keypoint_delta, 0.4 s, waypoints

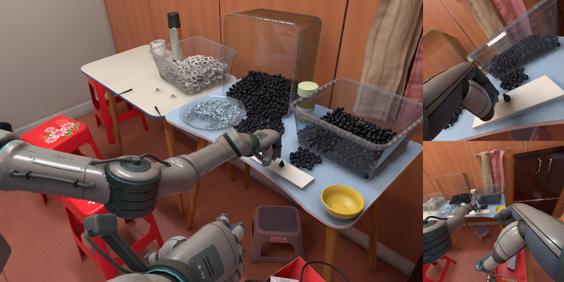R -51 378 293, -32 69 65, 89 -3 46, 93, tips 15 -10 122, 21 103 119, 4 105 123, -13 105 119, -28 101 98. L 163 638 789, 35 91 23, -58 41 -71, 0, tips 22 -45 80, 18 -50 119, 6 -37 87, -9 -31 78, -20 -32 71. Camera 686, -4 58 81, 100 6 0

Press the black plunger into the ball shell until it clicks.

L506500496497502497503498503t500500500i499501500m501501501r500500500l501500500
